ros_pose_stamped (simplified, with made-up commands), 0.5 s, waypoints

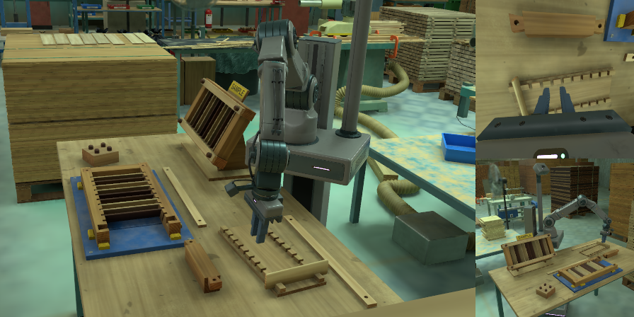R 611 104 108, -12 -14 -98, -63 -75 18, 20. Base. Camera 1730 534 754, -86 -38 -35, -42 91 4
pose: {position: {x: 0.6108, y: 0.1042, z: 0.1082}, orientation: {x: 0.936, y: -0.340, z: -0.033, w: 0.085}}
gripper: {position: 0.0198}
base: {forward: 0.0000, left: 0.0000, turn_left: 0.000}

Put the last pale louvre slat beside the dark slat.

pose: {position: {x: 0.6157, y: 0.2081, z: 0.0914}, orientation: {x: 0.944, y: -0.329, z: -0.013, w: 0.026}}
